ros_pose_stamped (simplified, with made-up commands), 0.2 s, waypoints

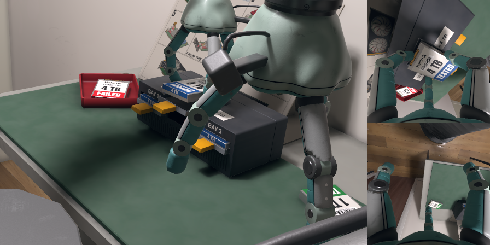R 381 40 216, 0 0 -100, 0 100 0, 142, tips 0 -82 147, 71 41 147, -71 41 147. L 488 480 125, -3 -10 -100, -14 -99 10, 71, tips 0 44 146, 35 -21 146, -40 -23 146. Camera 168 -309 448, 31 85 -43, 95 -31 9
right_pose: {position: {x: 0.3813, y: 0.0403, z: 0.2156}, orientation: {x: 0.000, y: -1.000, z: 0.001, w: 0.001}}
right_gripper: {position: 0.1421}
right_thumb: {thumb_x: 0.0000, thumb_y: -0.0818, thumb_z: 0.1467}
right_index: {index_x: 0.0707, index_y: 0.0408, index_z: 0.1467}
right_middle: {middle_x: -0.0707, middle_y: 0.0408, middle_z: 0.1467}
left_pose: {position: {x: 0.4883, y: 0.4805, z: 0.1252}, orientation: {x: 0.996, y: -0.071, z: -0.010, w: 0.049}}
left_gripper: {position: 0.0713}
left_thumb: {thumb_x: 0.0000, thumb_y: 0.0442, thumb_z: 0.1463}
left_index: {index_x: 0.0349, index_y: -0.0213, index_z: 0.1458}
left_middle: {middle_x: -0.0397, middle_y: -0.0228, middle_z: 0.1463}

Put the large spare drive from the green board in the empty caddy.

right_pose: {position: {x: 0.3811, y: 0.0402, z: 0.2156}, orientation: {x: 0.000, y: -1.000, z: 0.001, w: 0.001}}
left_pose: {position: {x: 0.4881, y: 0.4805, z: 0.1195}, orientation: {x: 0.996, y: -0.071, z: -0.010, w: 0.049}}
left_gripper: {position: 0.0565}
left_thumb: {thumb_x: 0.0000, thumb_y: 0.0270, thumb_z: 0.1426}
left_index: {index_x: 0.0157, index_y: -0.0108, index_z: 0.1399}
left_middle: {middle_x: -0.0191, middle_y: -0.0085, middle_z: 0.1403}
